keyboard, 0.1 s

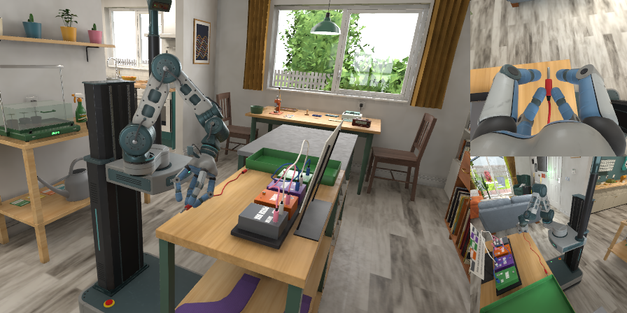R -119 439 883, -27 77 -58, -32 50 81, 33, tips 0 -32 157, 32 0 157, 0 19 157, -19 0 157. Base. Camera 517, 2 31 95, 100 -6 0

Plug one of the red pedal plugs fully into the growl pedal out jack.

> d14 r7 w5 i1 e2 l3 x15
